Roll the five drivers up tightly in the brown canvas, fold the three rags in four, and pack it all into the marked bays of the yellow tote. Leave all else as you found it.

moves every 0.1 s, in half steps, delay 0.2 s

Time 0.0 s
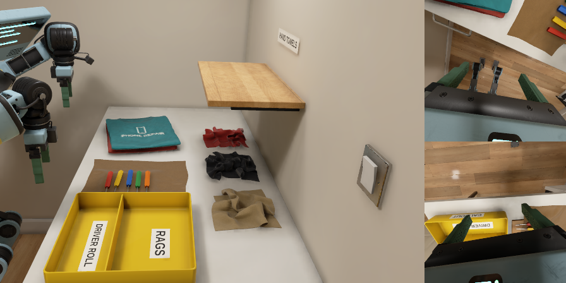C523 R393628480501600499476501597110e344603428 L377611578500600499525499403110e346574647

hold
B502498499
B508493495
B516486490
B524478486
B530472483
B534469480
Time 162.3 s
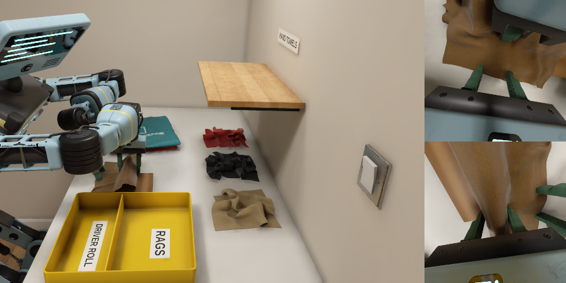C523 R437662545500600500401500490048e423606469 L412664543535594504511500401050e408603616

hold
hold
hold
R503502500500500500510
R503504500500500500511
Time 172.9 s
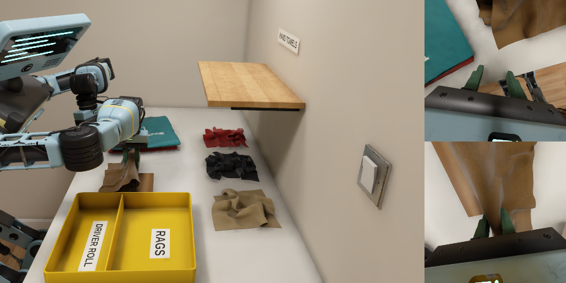C523 R439657545501600500401501490023e423604470 L402647573518598492459500409050e387600654

R500500500500500500496
hold
R500500500
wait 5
R502502501
R503506500502500501500
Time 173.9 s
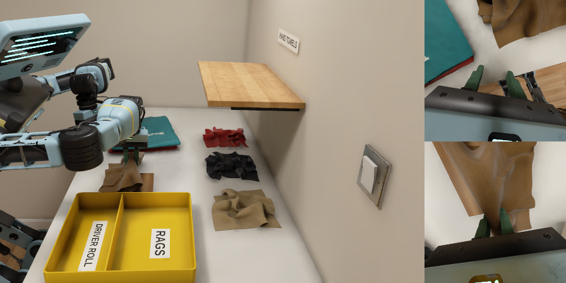C523 R439657545501600500401501490020e423604470 L402647573518598492459500409050e387600654

R503508500
R503508500
R503510500499500502500
R503510500
R502510501
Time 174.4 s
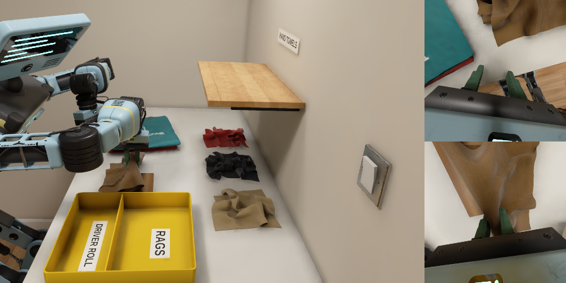C523 R440657545500600501401500490020e423605469 L402647573518598492459500409050e387600654

hold
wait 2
R502510501500500500512
R503512500500500500535
hold
R501506498500500500532
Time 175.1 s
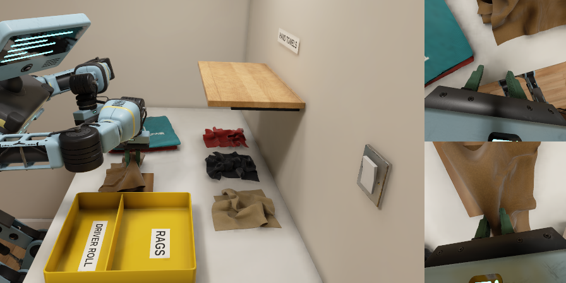C523 R440658545500600500401500490024e423605470 L401647573518598492459500409050e387600654

R501500498
R501494498e498486499
R501488498e498484499
R501482498
R498482499
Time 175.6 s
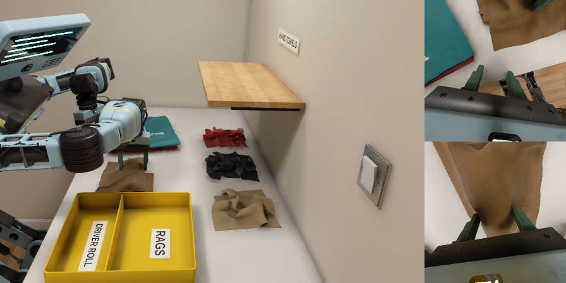C523 R440658545499600500401499490070e423604470 L402647573518598492459500409050e387600654

R498484499
R500486497
R500484497
R500484497
R498484499
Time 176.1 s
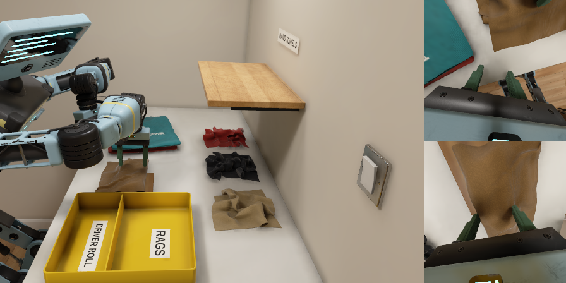C523 R440654545500600500401500490070e423602470 L402647573518598492459500409050e387600654

R500488500
R500492500
R500496500
hold
hold
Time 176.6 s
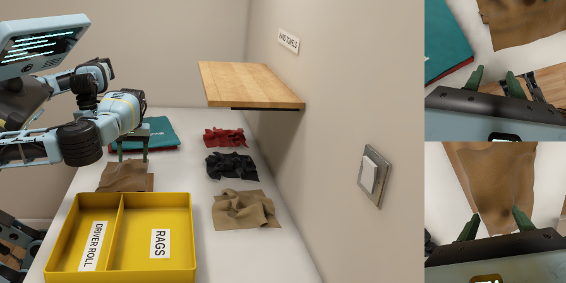C523 R440650544500600500401500490070e423600469 L402647573518598492459500409050e387600654

R495500493500506500497 L501500498502506501500
R490500484500514500495 L503502497502510501496
R487500475500524500500 L504502495504516501500
R483500471500530500497 L505502494506520502500
R481500470498532499500 L505504494506522502500
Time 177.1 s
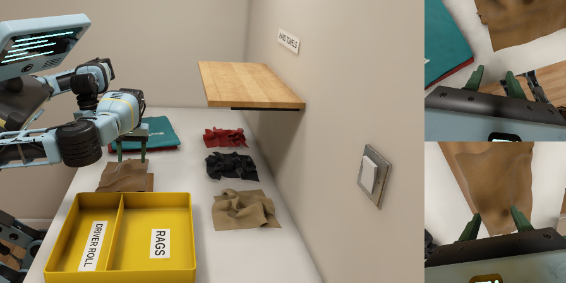C523 R439650543500600500400500495065e422600467 L402648572517598492455501411046e387600653

R481500470497530500497 L505504494506522502495
R483500471499532502500 L507504492506524502500
R481500473500532500496e494488471 L507506492506524502500
R483500474500532500500 L507508492506522502500
R483500477500532500497 L507506492506522502495
